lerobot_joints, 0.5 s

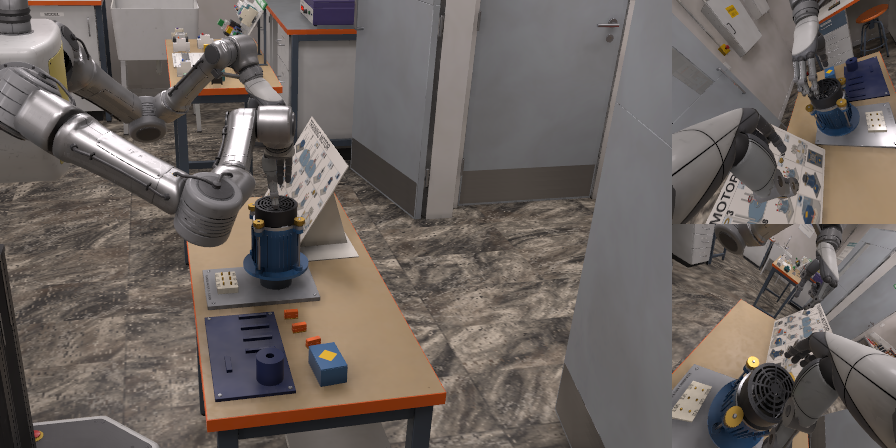R joints 56 42 -56 116 70 -62 0, 575 -8 260, 2 3 -100, 22 97 3, 104, tips 8 -16 130, 25 118 132, 7 117 133, -11 119 128. L joints 29 38 -6 121 64 -97 -6, 589 253 306, 0 -1 -100, -62 78 -1, 26, tips 14 -22 134, 16 -80 135, 7 -47 80, -11 -43 71. Torso joints 854. Base. Camera 335 -1644 963, 21 88 -43, 98 -22 4
{"right_j1.pos": 55.6, "right_j2.pos": 41.8, "right_j3.pos": -56.3, "right_j4.pos": 115.8, "right_j5.pos": 69.8, "right_j6.pos": -61.9, "right_j7.pos": 0.3, "right_grip.pos": 100, "right_thumb_x.pos": 8.1, "right_thumb_y.pos": -15.9, "right_thumb_z.pos": 130.2, "right_index_x.pos": 25.2, "right_index_y.pos": 117.6, "right_index_z.pos": 132.0, "right_middle_x.pos": 7.0, "right_middle_y.pos": 117.5, "right_middle_z.pos": 133.0, "right_ring_x.pos": -11.3, "right_ring_y.pos": 118.5, "right_ring_z.pos": 128.5, "left_j1.pos": 28.9, "left_j2.pos": 38.1, "left_j3.pos": -5.8, "left_j4.pos": 121.2, "left_j5.pos": 64.2, "left_j6.pos": -96.7, "left_j7.pos": -6.0, "left_grip.pos": 25, "left_thumb_x.pos": 13.8, "left_thumb_y.pos": -21.5, "left_thumb_z.pos": 134.2, "left_index_x.pos": 16.5, "left_index_y.pos": -80.4, "left_index_z.pos": 135.4, "left_middle_x.pos": 6.5, "left_middle_y.pos": -47.2, "left_middle_z.pos": 80.0, "left_ring_x.pos": -10.6, "left_ring_y.pos": -43.3, "left_ring_z.pos": 71.3, "t1.pos": 854.2, "forward.pos": 0.0, "left.pos": 0.0, "turn_left.pos": 0.0}

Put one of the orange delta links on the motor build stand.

{"right_j1.pos": 53.8, "right_j2.pos": 42.8, "right_j3.pos": -55.7, "right_j4.pos": 117.8, "right_j5.pos": 65.2, "right_j6.pos": -62.0, "right_j7.pos": 6.7, "right_grip.pos": 100, "right_thumb_x.pos": 8.0, "right_thumb_y.pos": -15.3, "right_thumb_z.pos": 130.3, "right_index_x.pos": 25.1, "right_index_y.pos": 117.7, "right_index_z.pos": 131.9, "right_middle_x.pos": 6.9, "right_middle_y.pos": 116.7, "right_middle_z.pos": 133.4, "right_ring_x.pos": -11.2, "right_ring_y.pos": 118.6, "right_ring_z.pos": 128.4, "left_j1.pos": 28.9, "left_j2.pos": 38.1, "left_j3.pos": -5.9, "left_j4.pos": 121.2, "left_j5.pos": 64.2, "left_j6.pos": -96.7, "left_j7.pos": -6.0, "left_grip.pos": 25, "left_thumb_x.pos": 13.7, "left_thumb_y.pos": -21.6, "left_thumb_z.pos": 134.2, "left_index_x.pos": 16.1, "left_index_y.pos": -79.8, "left_index_z.pos": 135.4, "left_middle_x.pos": 6.3, "left_middle_y.pos": -47.5, "left_middle_z.pos": 79.5, "left_ring_x.pos": -10.6, "left_ring_y.pos": -43.3, "left_ring_z.pos": 71.1, "t1.pos": 854.2, "forward.pos": 0.1, "left.pos": 0.0, "turn_left.pos": 0.0}
